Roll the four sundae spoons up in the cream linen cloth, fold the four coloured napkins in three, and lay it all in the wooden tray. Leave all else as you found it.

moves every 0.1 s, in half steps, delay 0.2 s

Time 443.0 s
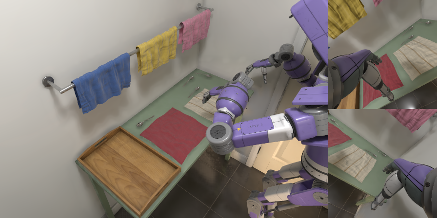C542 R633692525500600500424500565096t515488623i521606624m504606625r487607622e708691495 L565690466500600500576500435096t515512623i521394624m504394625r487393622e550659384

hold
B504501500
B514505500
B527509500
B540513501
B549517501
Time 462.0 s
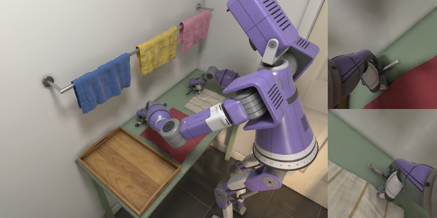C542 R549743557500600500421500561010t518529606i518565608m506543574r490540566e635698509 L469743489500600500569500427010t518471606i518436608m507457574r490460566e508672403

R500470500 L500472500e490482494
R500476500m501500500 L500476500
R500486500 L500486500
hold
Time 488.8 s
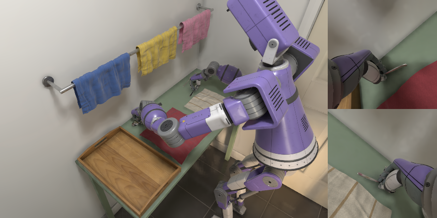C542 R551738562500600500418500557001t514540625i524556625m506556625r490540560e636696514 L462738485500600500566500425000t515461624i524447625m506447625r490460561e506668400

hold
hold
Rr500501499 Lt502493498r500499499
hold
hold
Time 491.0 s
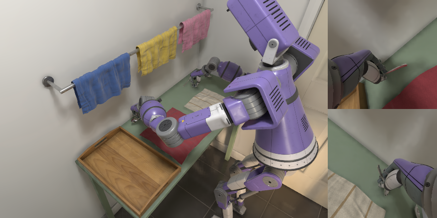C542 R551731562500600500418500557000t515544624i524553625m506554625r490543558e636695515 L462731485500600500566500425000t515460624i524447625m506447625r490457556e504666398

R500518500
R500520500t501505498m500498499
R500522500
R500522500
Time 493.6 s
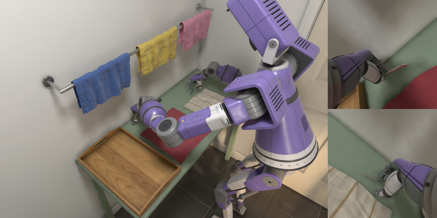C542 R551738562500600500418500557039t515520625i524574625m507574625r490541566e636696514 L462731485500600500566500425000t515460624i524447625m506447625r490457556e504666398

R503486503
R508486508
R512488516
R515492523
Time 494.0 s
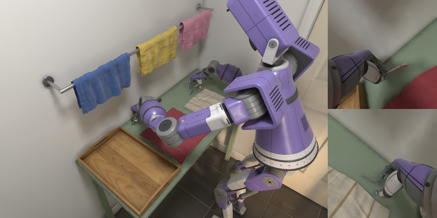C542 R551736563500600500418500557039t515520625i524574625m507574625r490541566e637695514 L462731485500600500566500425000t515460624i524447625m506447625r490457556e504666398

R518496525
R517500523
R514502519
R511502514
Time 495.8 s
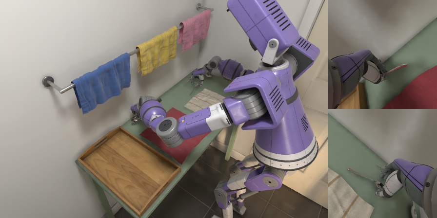C542 R555735573500600500415500553039t515520625i524574625m507574625r490541566e637691520 L462731485500600500566500425000t515460624i524447625m506447625r490457556e504666398

R500512500
R500508500500500500500
R500502500
hold
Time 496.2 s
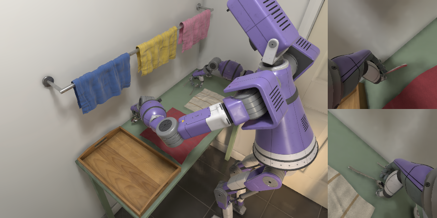C542 R555738574500600500414500552039t515520625i524574625m507574625r490541566e638692520 L462731485500600500566500425000t515460624i524447625m506447625r490457556e504666398

hold
Rt500506499i500498500m500497500 Lt503493498i498505499
Rt500508499i500496500m500495500
Ri500496500m500495500
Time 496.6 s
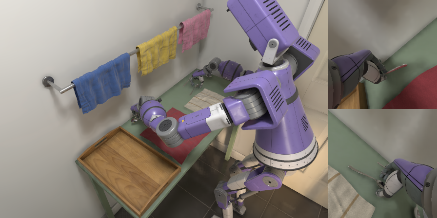C542 R555738574500600500414500552039t515520625i524574625m507574625r490541566e637692520 L462731485500600500566500425000t515460624i524447625m506447625r490457556e504666398

Rt500504500i500496500m500495500
Rt500503500i500496500m500495500
Ri500496500m500495500
Rt500498500i500496500m500500499
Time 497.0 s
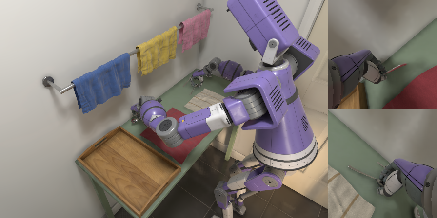C542 R555738574500600500414500552026t515527624i524569625m507568626r490541566e637692520 L462731485500600500566500425000t516460624i523447626m506447625r490457556e504666398

Ri500496500m500501499
Ri500496500
Ri500495500 Lt501493498m500502499
Ri500495500
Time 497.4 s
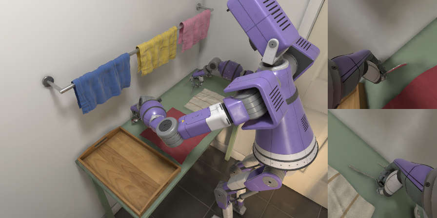C542 R555738574500600500414500552024t515526624i524564625m507567625r490541566e637692520 L462731485500600500566500425000t516460624i523447626m506447625r490457556e504666398

Ri500495500
Ri500495500
Ri500494500
Rt500501500i500499499
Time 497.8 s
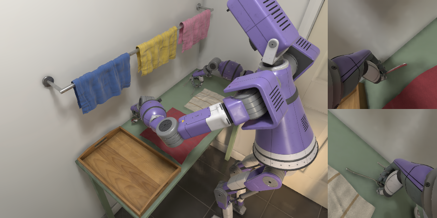C542 R555738574500600500414500552023t515525624i524559626m507568625r490541566e637692520 L462731485500600500566500425000t515460624i523447626m506447625r490457556e504666398

Rt501505499i499498499m500498500r500500499
Rt501508498i499498498m499496499r500500497
Rt501508498i499497499
Rt500506499r500500497
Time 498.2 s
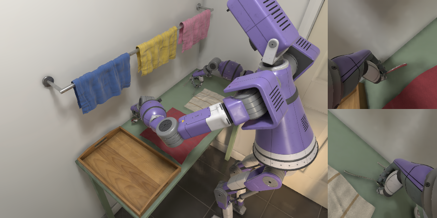C542 R555738574500600500414500552018t515528624i523555625m507566625r490541565e637692520 L462731485500600500566500425000t515460624i523447626m506447625r490457556e504666398

Rm500499500r500500497
Ri500498500m500499500
Rt500502500m500498500r500500497
Rt500503500i500497500
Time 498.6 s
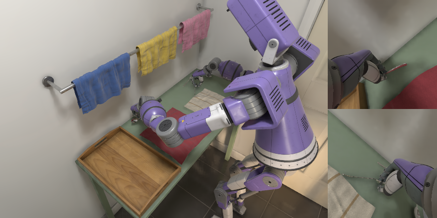C542 R555738574500600500414500552009t516535623i523553624m506563624r490541561e637692520 L462731485500600500566500425000t515460624i523447626m506447625r490457556e504666398

Rm500498500r500501497
Rt500504499i500496499m500498500
Ri499496499m500497500r500501498
Rt501504499i499496499r500501498
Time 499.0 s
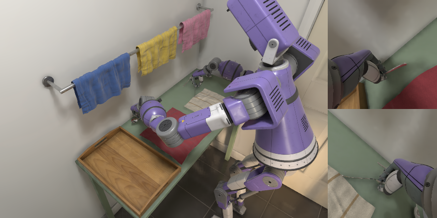C542 R555738574500600500414500552007t515535623i523552625m506562624r490541558e637692520 L462731485500600500566500425000t515460624i523447626m506447625r490457556e504666398

Rt501504499i499496499
Rt501505499i499495499m500497499r500501499 Lt500493498
hold
hold
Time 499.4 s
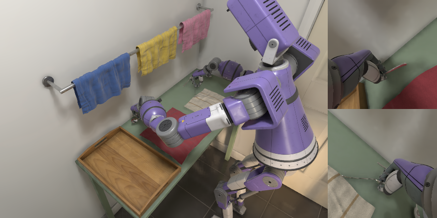C542 R555738574500600500414500552006t516535623i523551625m506561625r490542556e637692520 L462731485500600500566500425000t515460624i523447626m506447625r490457556e504666398

R500498500
R500494500
R500486500
R500480500t501507498i499495498
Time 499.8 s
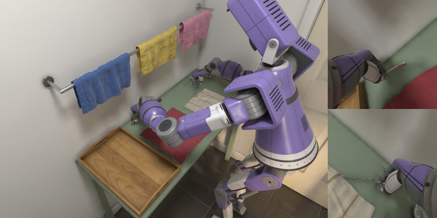C542 R555738574500600500414500552005t516535623i523551626m506561625r490543556e637692520 L462731485500600500566500425000t515460624i523448626m506447625r490457556e504666398

R500478500
R500478500
R500478500
R500480500
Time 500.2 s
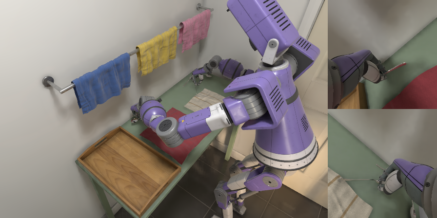C542 R555734573500600501414500552004t515536623i523551626m506559624r490543556e638691520 L462731485500600500566500425000t515460624i523448626m506447625r490457556e504666398

R498484500
R500490500
R500494500
Ri499494498
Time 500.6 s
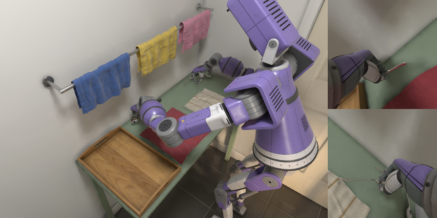C542 R555730574500600501414500552004t515536623i524551626m506559624r490543556e638690521 L462731485500600500566500425000t515460624i523448626m506447625r490457556e504666398

hold
hold
R502500498500502500500
R503498493500504502500
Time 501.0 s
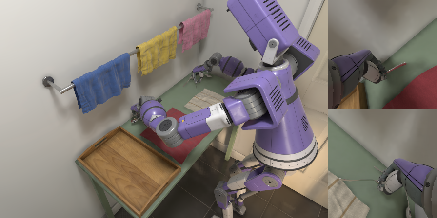C542 R555730574500600500414500552004t515536623i524550626m506559624r490543556e638690522 L462731485500600500566500425000t515460624i523448626m506447625r490457556e504666398

R505496487503508503500
R510496481503510503500
R515494474503514505500t502506498i498494497m500499500
R518494469504518507500
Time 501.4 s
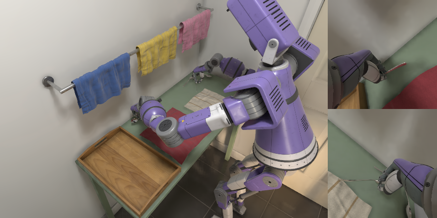C542 R556729572498600502417498555004t515536623i524550626m506559624r490543556e640691520 L462731485500600500566500425000t515460624i523448626m506447625r490457556e504666398

R517496468504518509500
R519498465506518507500
R521498463506520507500
R520500461506520509500
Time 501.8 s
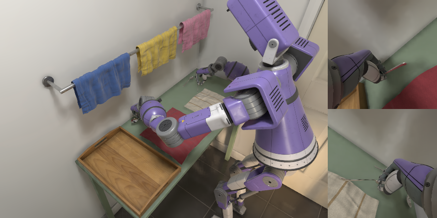C542 R560728565493600505425491565004t516536623i524550625m506559625r490543556e645695513 L462731485500600500566500425000t515460624i523448626m506447625r490457556e504666398

R522500460504518509500
R524502458504518509500
R525504454504518509500
R528506451504518509500
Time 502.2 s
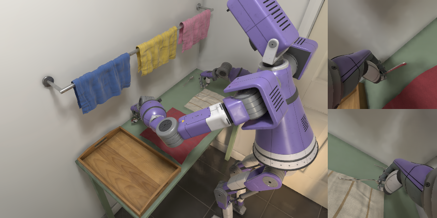C542 R564727557487599510436484575004t516536623i524550625m506559625r490543556e651700502 L462731485500600500566500425000t515460624i523448626m506447625r490457556e504666398

R528508451505518511500
R526512451505518511500
R524514458505518511500t503506499
R519518467504516509500e520500440
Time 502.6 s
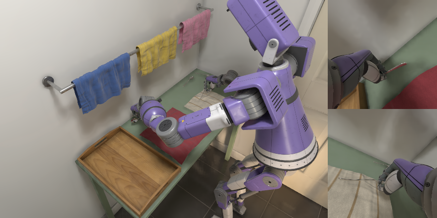C542 R570729546481597516448476582004t516536623i524550625m506559625r490543556e656704487 L462731485500600500566500425000t515460624i523448626m506447625r490457556e504666398

R512526479503510505500e518496469
R508530488e517496492
R505526495e512496499 L500500500
R502518498e506498499
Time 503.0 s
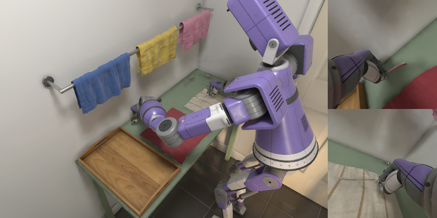C542 R573733540477595521458471586004t516536624i524550625m506559625r490543556e660704474 L462731485500600500566500425000t515460624i523448626m506447625r490457556e504666398

R500510500e502500498
hold
Li500505498
hold
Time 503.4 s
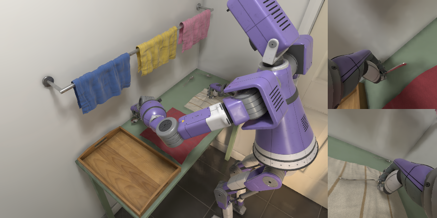C542 R573737540477595521458471586004t516536624i524550625m506559625r490543556e662704474 L462731485500600500566500425000t515460624i523448626m506447625r490457556e504666398

Rt502505498i498495498m500500501
Rt501502499i499498499m500500501 Lm500504499
Rt500499500i500501500m500501500 Lt501497499i499501499m500503499
Rt500499500i500501500m500501499 Lt501499500i500501500m500502500r500501502
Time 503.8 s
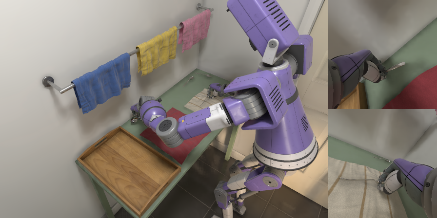C542 R573736540477595521458471586004t516536624i524550625m506559625r490543556e661704474 L462731485500600500566500425000t515458623i524450625m506448625r490457556e504666398

Rt500498500i500502500m500502499 Lr500501503
Rt500497500i500503500m500503500 Lr500501503
Rt500494500i500507500m500506500r500499502
Rt500489501i500518501m500511501r500499505 Lt501497499i499502499m500502499r500500501
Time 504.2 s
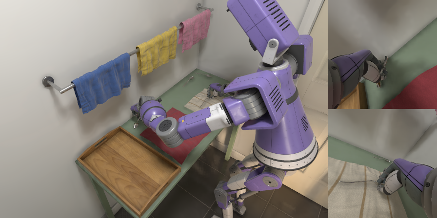C542 R573736540477595521458471586008t516534624i524552625m506561624r490543556e661704474 L462731485500600500566500425000t515459624i524449625m506449625r490458558e504666398

Rt499489500i500516500m500511500r500497506 Lr500500501
Rt499493500i500512500m500506500r500498506
Rm500501500r500499505
hold
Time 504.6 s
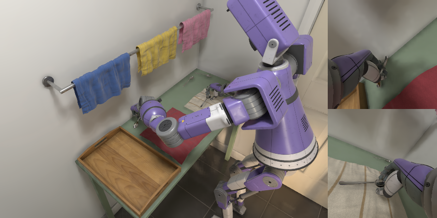C542 R573736540477595521458471586033t515523624i524569625m506572625r490540561e661704474 L462731485500600500566500425000t515459624i523450625m506449625r490458560e504666398

Rr500500502
hold
Rr500500501
R500498500
R500496500 Lt501496499
R500494500
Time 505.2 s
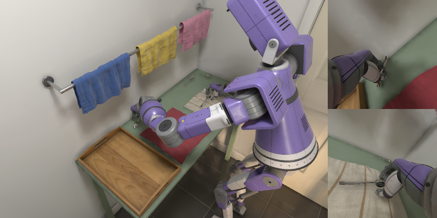C542 R573736540477595521458471586036t515521624i524572625m506572625r490540566e661704474 L462731485500600500566500425000t515459624i523450625m506449625r490458560e504666398

R500490500
R500486500 Lr500500499
R500482500 Li499503499
R499476504
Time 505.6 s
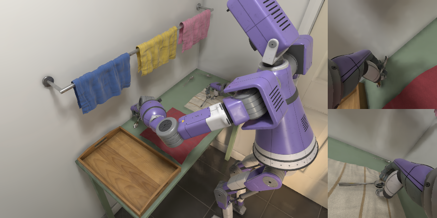C542 R573735540477595520458471586036t515521624i524572625m506572625r490540566e662704474 L462731485500600500566500425000t515458624i524449625m506449625r490458560e504666398

R496470511
R495466515
R496466517 Lm500502499
R496478511
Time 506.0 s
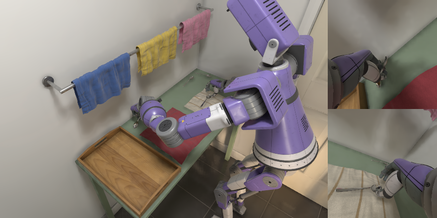C542 R573729541477595521458471586036t515521624i524572625m506572625r490540566e661704476 L462731485500600500566500425000t515458624i523450625m506449625r490458559e504666398

hold
Lt501496499
Lt501495498
Lm499503499
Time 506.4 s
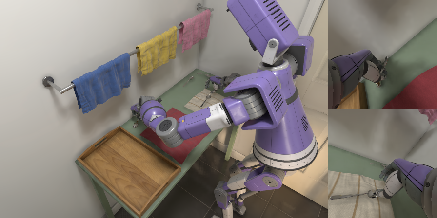C542 R572725543477595521458471586036t515521624i524572625m506572625r490540566e659704479 L462731485500600500566500425000t515458624i523450625m507449625r490458559e504666398

R499500504 L500504500r500499499
R496500509500498500500 L500510500
R493500514500496498500 L500516500
R488500521500494498500 L500518500
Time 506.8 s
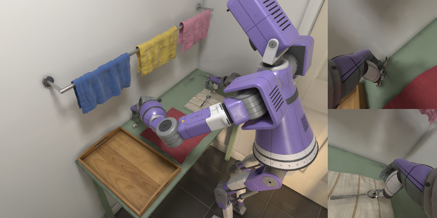C542 R572725544477595520458471586036t515521624i524572625m506572625r490540566e659704479 L462731485500600500566500425000t515458624i523450625m506450625r490458559e504666398

R484498530499494496500 L500518500t501495498r500500499
R482498539499492494500e487492554 L500518500t501494498
R478500542499490494500e487490560 L500516502i499503499
R475500546499488494500 L500516500
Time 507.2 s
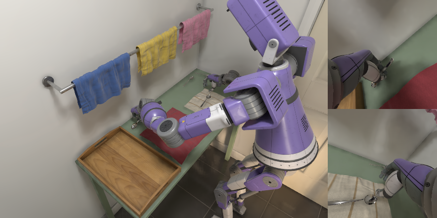C542 R569725549479596519453473584036t515521624i524572625m506572625r490540566e657704485 L462735485500600500566500425000t515458623i523450625m506450625r490457558e505667399

R476498548499488494500 L500514500m500503498e499498504
R479496545499488494500 L500506500r500500499
R486498530 L500502500
Lt501493498i500504499
